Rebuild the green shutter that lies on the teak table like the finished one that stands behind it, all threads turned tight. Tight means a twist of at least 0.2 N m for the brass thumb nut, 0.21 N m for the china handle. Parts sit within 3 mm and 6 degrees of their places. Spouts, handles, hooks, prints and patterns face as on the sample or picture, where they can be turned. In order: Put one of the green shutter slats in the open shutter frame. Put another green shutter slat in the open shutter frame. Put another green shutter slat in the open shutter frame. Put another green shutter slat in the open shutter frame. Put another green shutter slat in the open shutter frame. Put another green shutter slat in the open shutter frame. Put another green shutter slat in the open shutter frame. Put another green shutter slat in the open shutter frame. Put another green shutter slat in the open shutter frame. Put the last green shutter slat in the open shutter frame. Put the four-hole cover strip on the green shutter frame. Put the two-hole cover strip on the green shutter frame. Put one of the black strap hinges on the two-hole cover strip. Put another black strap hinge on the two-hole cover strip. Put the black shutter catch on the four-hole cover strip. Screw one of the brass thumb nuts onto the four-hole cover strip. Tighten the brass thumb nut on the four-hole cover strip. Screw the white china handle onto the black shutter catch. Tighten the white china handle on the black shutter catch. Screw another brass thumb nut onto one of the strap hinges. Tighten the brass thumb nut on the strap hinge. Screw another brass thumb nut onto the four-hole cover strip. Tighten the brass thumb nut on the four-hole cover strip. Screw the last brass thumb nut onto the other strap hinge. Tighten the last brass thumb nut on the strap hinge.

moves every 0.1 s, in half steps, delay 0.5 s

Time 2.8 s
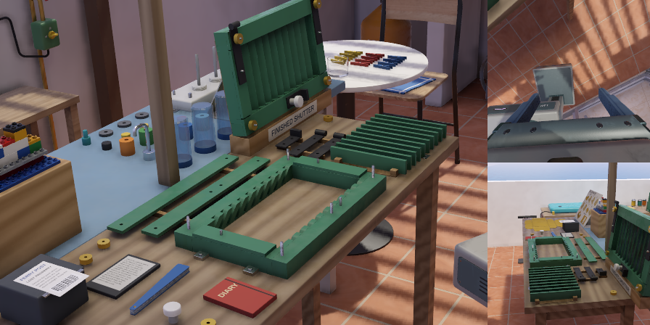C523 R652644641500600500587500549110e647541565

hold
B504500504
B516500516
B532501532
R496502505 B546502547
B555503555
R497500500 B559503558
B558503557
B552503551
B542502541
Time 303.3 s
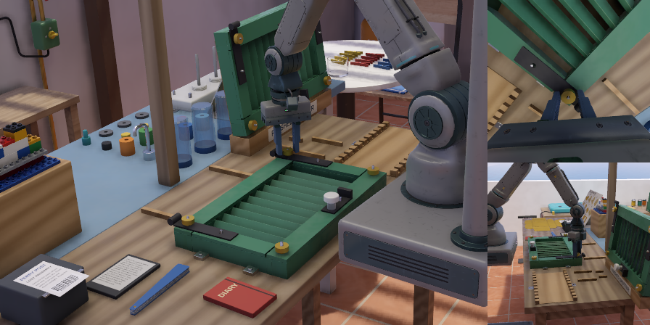C523 R515690703500600500403500477031e549562659

R502500499499624498500
R502500499499626498500
R502500499499626498500
R502500499499626498500
R502500499499624498500e458520468
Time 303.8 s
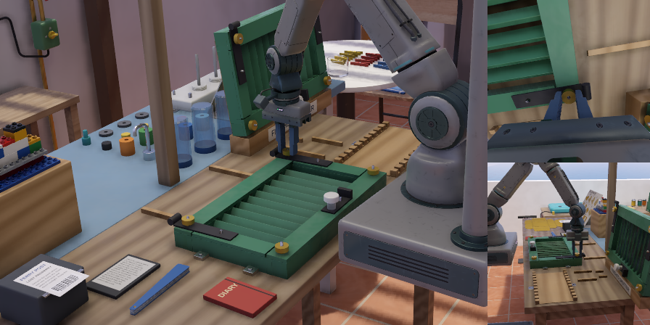C523 R515690703500600500429500570024e542563654

R502500499500624500500
R502500499500624500500
R501500497500626500500e458526468
R501500497500626500500
R501500497499624498500
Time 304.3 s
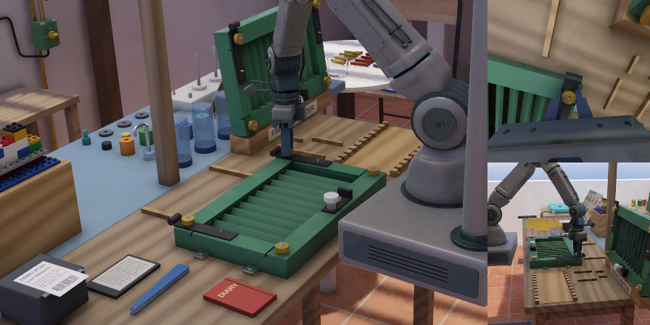C523 R515690703500600500533500595024e532566646

R501500497499624498500e460534471
R501500497500626500500
R501500497500626500500e463538472
R501500497500624500500
R501500497500624500500e466540475
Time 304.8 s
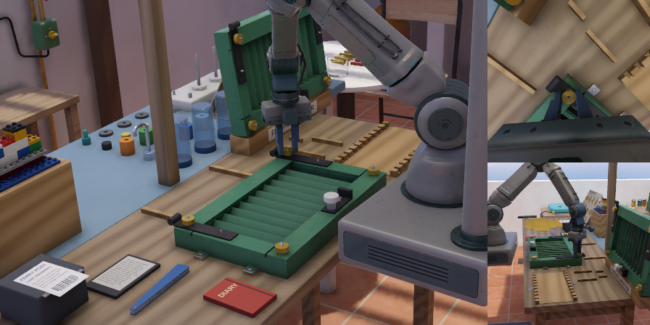C523 R515690703500600501599500512024e522572638

R499500498500626500500
R499500498500626500500
R499500498500616500500e475538482
R499500498500574500500
R500500500500522500510
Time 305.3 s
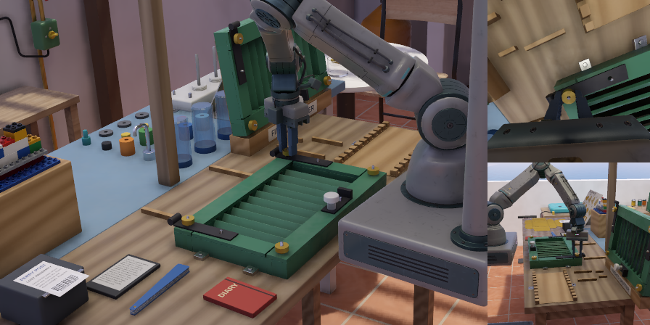C523 R515690703501600500554500416024e513581631

R500500500500456500507
R500500500500404500500e519470515
R502500499500378500500
R502500499500374500500
R500500500500374500500e530464523
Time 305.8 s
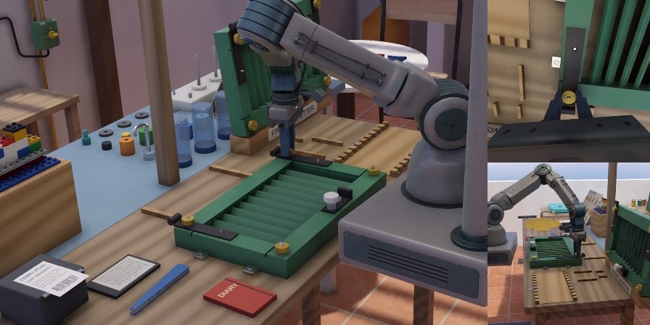C523 R515690703501600500460501409024e506590626

R500500500500376500500
R500500500499376498500
R500498500499374498500e535468527
R500498500500374500500
R500500500500374500500e537470528
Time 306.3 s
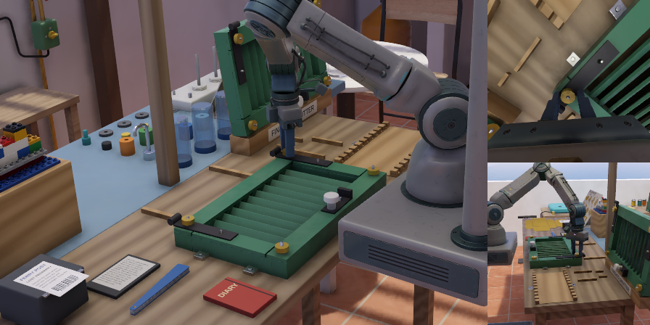C523 R515690703500600501534500406031e511582630

R501500502500376500500
R501500502500376500500
R500498500500374500500e535478529
R502498499500374500500
R499500498499376498500
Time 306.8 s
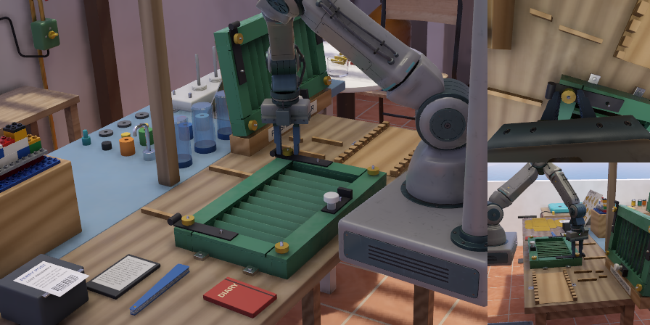C523 R515690703501600500599499490031e520574636

R500500500500376500500
R500500500500374500500
R500500500500374500500e535488527
R500500500500376500500
R500500500500376500500
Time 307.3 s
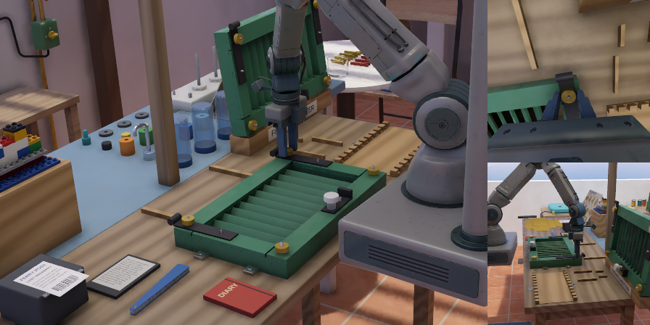C523 R515690703500600500552500585031e530567644

R500500500500376500500
R500498500500376500500e531496524
R500498500500376500500
R500500500500384500500
R501500502500424500500
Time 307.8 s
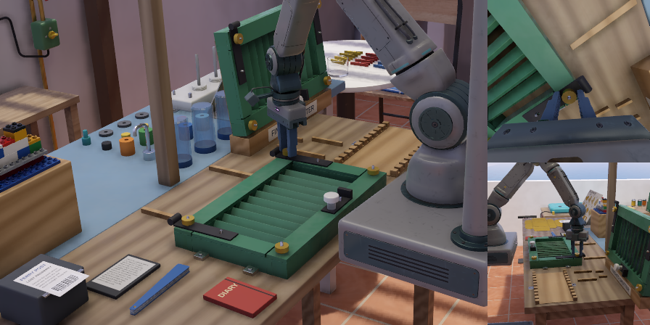C523 R515690702500600500446500584031e539563652

R500500500
hold
hold
R503500501498550501469
R502500499498600501500e470502477
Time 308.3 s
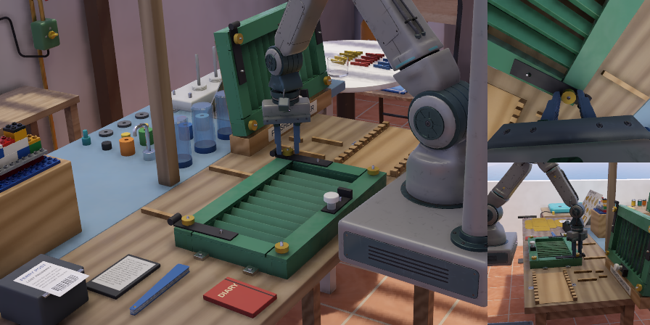C523 R515690702500600500401500490031e548562659

R500500500500624500500
R500500500500626500500
R500500500500626500500
R502500499499624498500
R502500499499624498500e461512469
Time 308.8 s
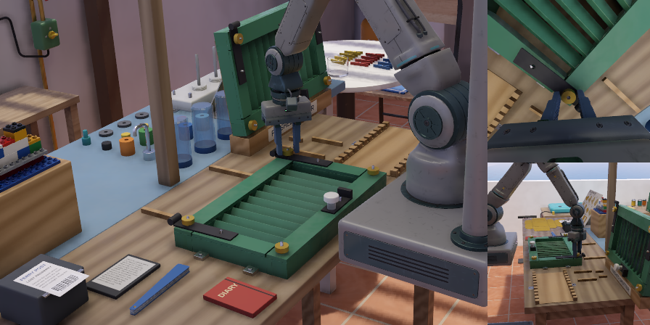C523 R515690703500600499401500488026e549562659

R502500499499624498500
R502500499499624498500
R502500499499624498500e459518470
R502500499500626500500
R502500499500626500500
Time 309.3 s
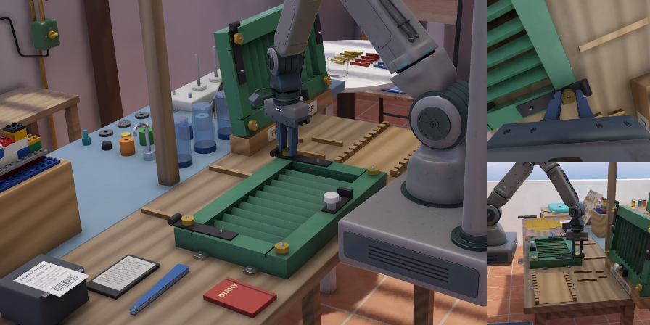C523 R515690703500600500446500584025e540563652

R502500499500624500500e456526469
R502500499500624500500
R502500499500626500500
R502502499500626500500e460532471
R502502499500624500500
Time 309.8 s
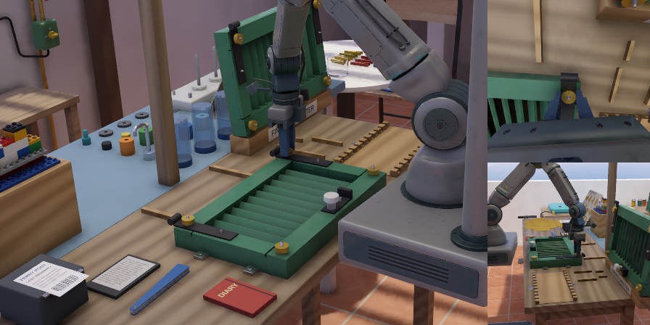C523 R515690703500600501552499585025e530567644

R502502499500624500500
R502502499500624500500e464538474
R502502499500626500500
R502502499500626500500
R502502499500618500500e470538477
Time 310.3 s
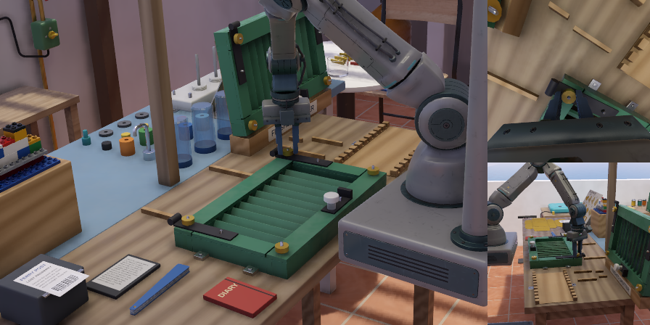C523 R515690703501600501599499490025e520574636

R502502499500578500500
R499502498500532500500
hold
hold
R502502499500542500500
